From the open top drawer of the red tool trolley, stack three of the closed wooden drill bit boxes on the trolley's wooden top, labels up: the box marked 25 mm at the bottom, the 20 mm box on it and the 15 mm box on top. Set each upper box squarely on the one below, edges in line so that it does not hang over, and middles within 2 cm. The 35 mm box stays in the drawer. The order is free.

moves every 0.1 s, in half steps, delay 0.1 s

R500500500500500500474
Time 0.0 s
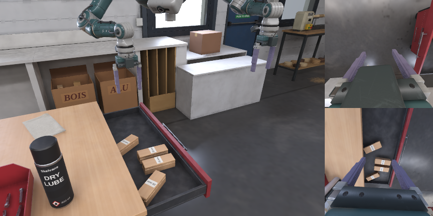C528 R465587454500600500590500543080e423524489 L609573476500600500410500457080e594508530

R504496495500494500500
R511488485500484500500
R520478476501474502500
R525472470504466502500
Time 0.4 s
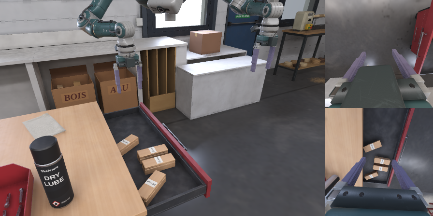C528 R467585451500600500586500551072e425524486 L609573476500600500410500457080e594508530

R527468466503462500500
R528468463503460500500
R526468464501460502500
R529468465501460502500
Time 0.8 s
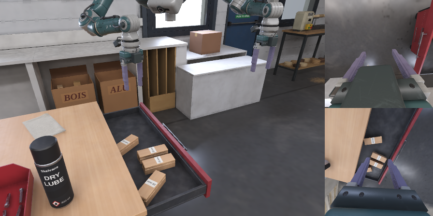C528 R473579444498600502569500572054e430522477 L609573476500600500410500457080e594508530

R527468466501462502500
R528470463501462502500
R528468463502460503500
R528468463502460503500
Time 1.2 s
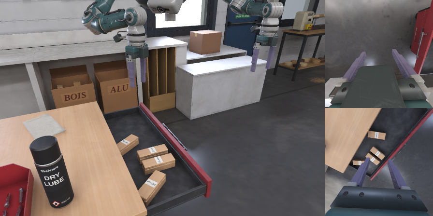C528 R478573438496600502548500588054e437520470 L609573476500600500410500457080e594508530

R528468463500460503500
R528470463500462503500e530470462
R528470463500462503500e528466463
R528468463501462502500
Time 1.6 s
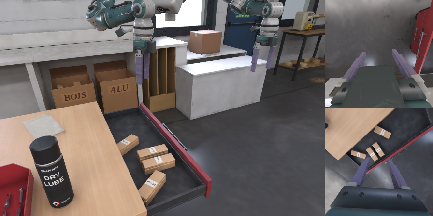C528 R484567430493600501523500597054e443514462 L609573476500600500410500457080e594508530

R527468466501460502500
R526468464500460503500
R528468463500460503500
R530468462500462503500
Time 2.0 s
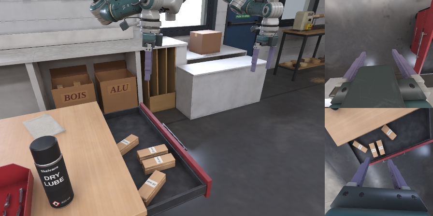C528 R489561424491600500496500600054e451509457 L609573476500600500410500457080e594508530

R530468462498462501500
R528470463498462501500
R523474467498466501500
R519478475500472503500
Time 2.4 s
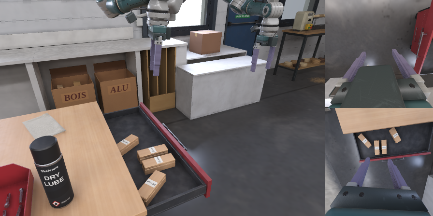C528 R495555417491600497472500596054e458503453 L609573476500600500410500457080e594508530

R513486484498482501500
hold
R500498497500498500500
R500500500
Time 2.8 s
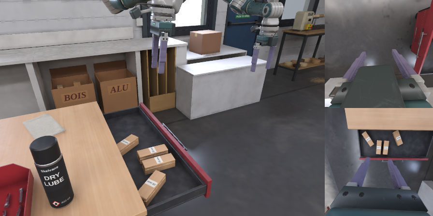C528 R496553414490599496464500593054e460501453 L609573476500600500410500457080e594508530

hold
hold
R500504500 L500504500
R500510500e497512500 L500510500e500512500
R500520500e497522500 L500520500e500522500
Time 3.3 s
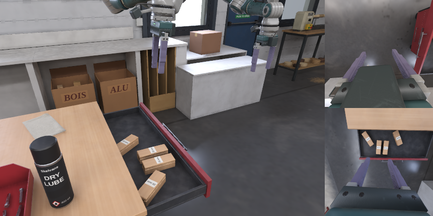C528 R496553414490599496464500593054e461501453 L609573476500600500410500457080e593508530

R500528500e497530500 L500528500e501530502
R500534500e498534501 L500534500e500534500
R500542500e498542501 L500542500e500540500
R500548500e498548501 L500548500e500546500
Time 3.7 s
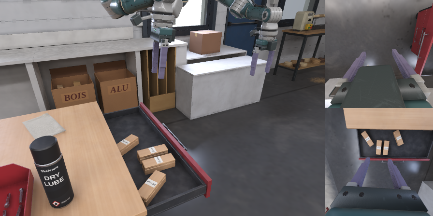C528 R496559414490599496464500593054e461508453 L609579476500600500410500457080e594515530

R500554500e498552501 L500554500e499552498
R500558500e500554503 L500558500e497552500
R500556500e500552503 L500556500e497550500
R500550500e498548501 L500550500e500548500
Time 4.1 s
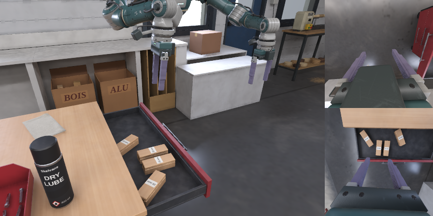C528 R496570414490599496464500593054e461518453 L609590476500600500410500457080e593525529

R500548500e498548501 L500548500e500550500
R499548498e498548501 L500548500e500548500
R500548500e500548500 L500548500e500548500
R500548500e498548501 L500548500e500548500
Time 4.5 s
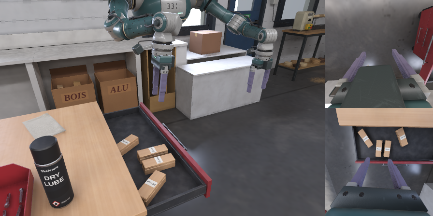C528 R496580414490599496464500593054e461527453 L609600476500600500410500457080e593534529

R500546500e498548501 L500546500e500548500
R500546500e498548501 L500546500e500548500
R500546500e500548500 L500546500e500548500
R500548500e500548500 L500548500e500548500
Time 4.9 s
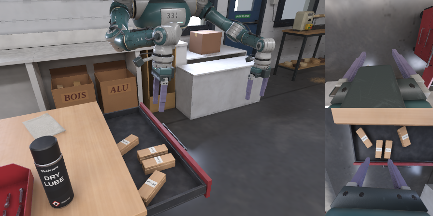C528 R496589414490599496464500593054e461537453 L609609476500600500410500457080e593544529

R500548500e498548501 L500550500e500548500
R500548500e498548501 L500548500e500548500
R500546500e498548501 L500546500e500546500
R500544500e500546500 L500542500e501546502
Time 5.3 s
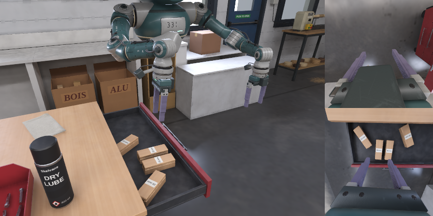C528 R496597414490599496464500593054e461544453 L609617476500600500410500457080e593551529

R500548500e500548500 L500548500e500548500
R500550500e498548501 L500550500e500548500
R500546500e498548501 L500548500e500548500
R500548500e498548501 L500546500e500548500
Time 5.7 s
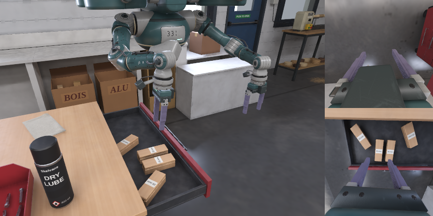C528 R496608414490599496464500593054e461556453 L609628476500600500410500457080e593562529

R500548500e500546500 L500546500e500546500
R500546500e500546500 L500546500e500546500
R500544500e500546500 L500546500e500546500
R500544500e500546500 L500544500e500546500
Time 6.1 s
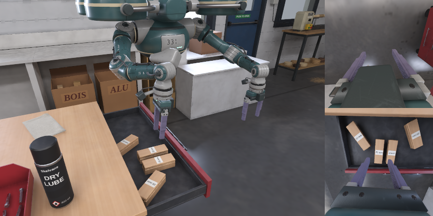C528 R496617415490599497464500593054e461565453 L609637476500600500410500457080e593571529

R500544500e500546500 L500544500e500546500
R500546500e500546500 L500548500e500546500
R500548500e500546500 L500548500e500546500
R500548500e500546500 L500546500e500546500
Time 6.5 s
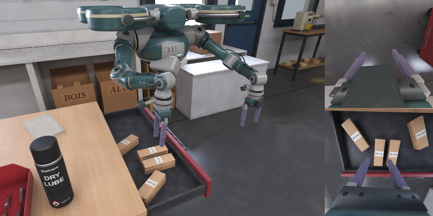C528 R496626415490599497464500593054e461574453 L609646476500600500410500457080e593580529

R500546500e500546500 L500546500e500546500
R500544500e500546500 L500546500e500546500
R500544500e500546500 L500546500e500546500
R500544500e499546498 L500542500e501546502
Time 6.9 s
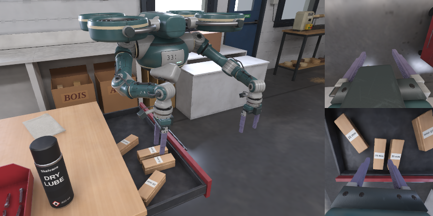C528 R496635415490599497464500593054e461582453 L609655476500600500410500457080e593589529

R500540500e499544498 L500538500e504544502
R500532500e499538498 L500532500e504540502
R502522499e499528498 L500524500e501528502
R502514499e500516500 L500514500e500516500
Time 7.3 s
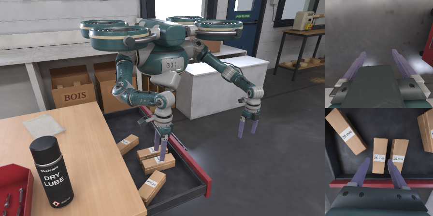C528 R496642415490599496464500593054e460590453 L609662476500600500410500457080e594597530

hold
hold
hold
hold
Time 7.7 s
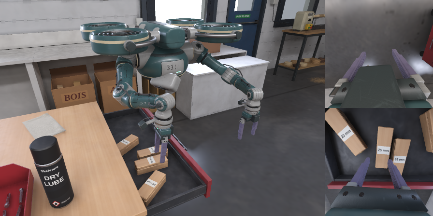C528 R496643414490599496464500593054e461591453 L609663476500600500410500457080e594598530

R475500496500500500518 L500502500
R450500488
R424500482
R417500483
R422498484
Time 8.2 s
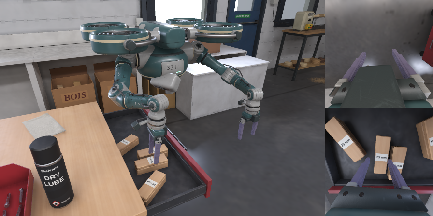C528 R486643412490599496464500593060e451591453 L609663476500600500410500457080e594598530

R440498488
R467500491
R488500496
hold
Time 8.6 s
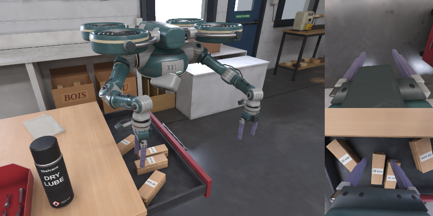C528 R476642410490599496464500593072e446590453 L609663476500600500410500457080e594598530

R500500500
hold
R500512500
R497532500
R494548499
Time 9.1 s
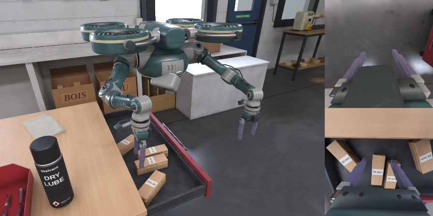C528 R476644410490599496464500593072e446591454 L609663476500600500410500457080e594598530

R494552499
R496548498500498500460
R498542497499498498460
R499530498497500500460
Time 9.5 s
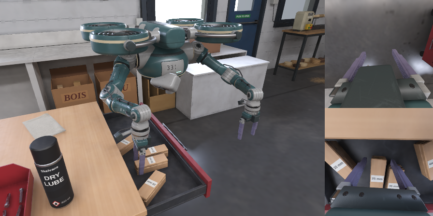C528 R475653409490599497463500593072e446594455 L609663476500600500410500457080e594598530

R497514500
R500504500500500500460
R500500500500500500460
R500500500500500500460
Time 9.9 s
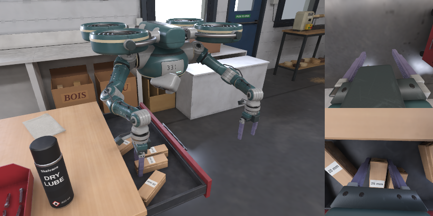C528 R475656409490599496464500593045e446595455 L609663476500600500410500457080e594598530

R500500500500500500490
R500500500500500500490
R500500500500500500490
hold
hold
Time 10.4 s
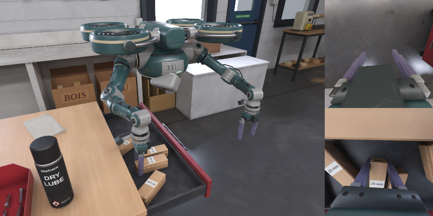C528 R475656409490599496464500593045e446595455 L609663476500600500410500457080e594598530

R495474496500496500500
R488446494500490500500
R481424491500484500500
R478416493502480499500
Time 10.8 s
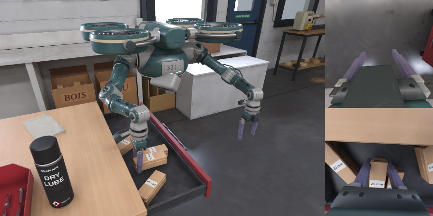C528 R473648408491599495458501591045e444592454 L609663476500600500410500457080e594598530

R470410496502476499500
R463408496502472499500
R455424495502472499500e463460499
R451444493502474499500e464462501
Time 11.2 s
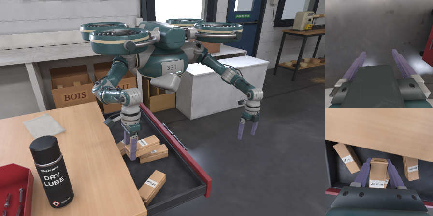C528 R466631407492600494443500582045e438585453 L609663476500600500410500457080e594598530

R436464486500472500500e459466507
R419476479500468500500
R402488471500464500500
R395496466500462500500
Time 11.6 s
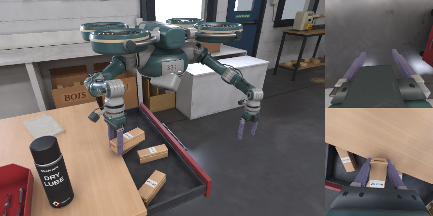C528 R452626404494600493427500568045e430579455 L609663476500600500410500457080e594598530

R394500464498460501500
R400502465498460501500
R415502469498466501500
R434502476498474501500
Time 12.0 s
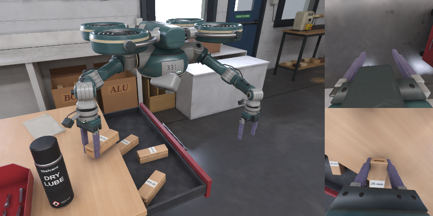C528 R432626397496600491412501548045e427576456 L609663476500600500410500457080e594598530

R462500485498484501500
hold
hold
hold
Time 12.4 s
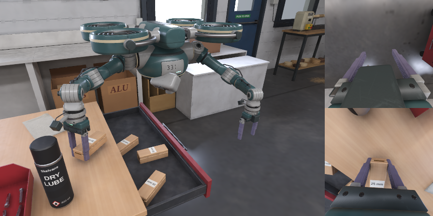C528 R428626395496599490409501541045e427575456 L609663476500600500410500457080e594598530

hold
E501498
E505481
E511453
E518423
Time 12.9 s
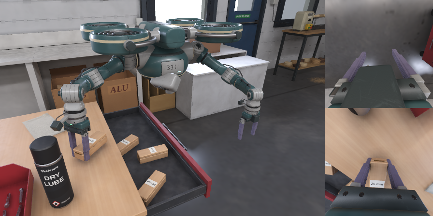C528 R428626395496599490409501541045e427575456 L609663476500600500410500457080e594598530

E522408
E520416
E513443
hold
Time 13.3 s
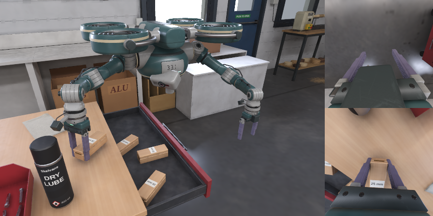C528 R428626395496599490409501541045e427575456 L609663476500600500410500457080e594598530

hold
hold
hold
hold
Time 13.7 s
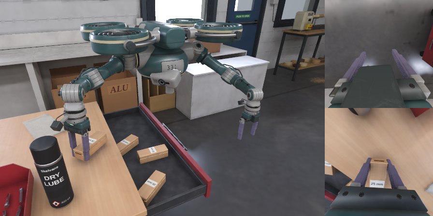C528 R428626395496599490409501541045e427575456 L609663476500600500410500457080e594598530

hold
R500512500
R500524500
R500526500
R500518500500500500527
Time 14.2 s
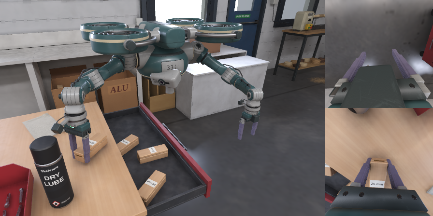C528 R428630395496599490409500541045e427577456 L609663476500600500410500457080e594598530

R500508500
hold
hold
hold
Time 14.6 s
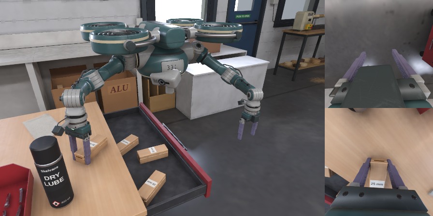C528 R428631395496599490409500541056e427577456 L609663476500600500410500457080e594598530

hold
hold
hold
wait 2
R502474503
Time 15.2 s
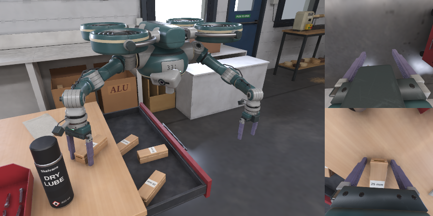C528 R428631395496599490409500541072e427577456 L609663476500600500410500457080e594598530

R505448509
R513436516497498502500
R523446521495496503500
R549462518493498504500
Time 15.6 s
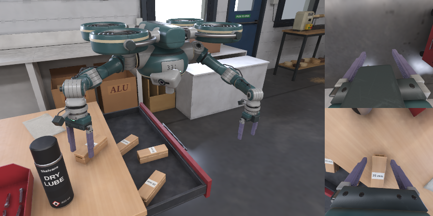C528 R430621398495599488408500540072e423575458 L609663476500600500410500457080e594598530

R574478509491502505500
R598496498490504506500
R609510494487506505500
R614526491487506505500
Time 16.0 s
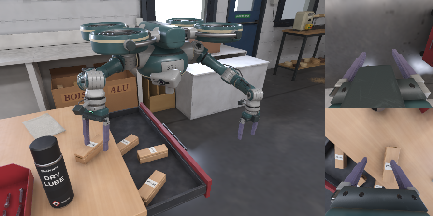C528 R447619398491598481409500542072e427577456 L609663476500600500410500457080e594598530

R612538492485506506500
R611548493486506508500
R606554494483506507500
R600554490483506507500
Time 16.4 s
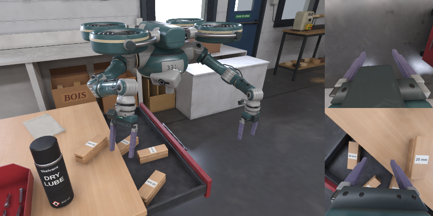C528 R468627397485595472411500546072e439583452 L609663476500600500410500457080e594598530

R592552488483506507500
R591554486483506510500
R591556483483504510500
R581550485484504509500
